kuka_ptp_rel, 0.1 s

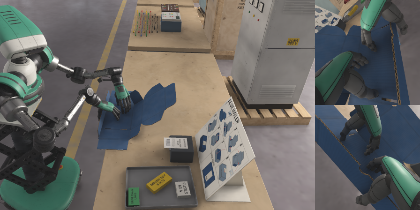R joints 65 37 -64 116 37 -81 52, 501 -37 16, 2 0 -100, 96 29 2, 83, tips 15 -3 124, 21 95 126, 4 95 124, -13 95 122, -28 96 107. L joints 53 23 -33 91 60 -82 -26, 562 66 17, 2 0 -100, -45 89 -1, 79, tips 15 -1 125, 21 -93 125, 4 -97 125, -13 -94 121, -27 -94 108. Torso joints 204. Base. Camera 744 -1350 1012, 2 83 -56, 100 0 4

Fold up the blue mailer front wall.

R: PTP_REL {A1 -0.01, A2 0.07, A3 0.00, A4 0.28, A5 -0.08, A6 -0.13, A7 0.14}
R: GRIP(81.0)
L: PTP_REL {A1 0.39, A2 0.66, A3 0.96, A4 2.02, A5 0.11, A6 -0.99, A7 2.04}
L: GRIP(71.8)
L: SET_thumb({thumb_x 0.0, thumb_y -4.0, thumb_z 0.0})
L: SET_index({index_x 0.0, index_y 2.0, index_z 0.0})
L: SET_middle({middle_x 0.0, middle_y 3.0, middle_z 0.0})
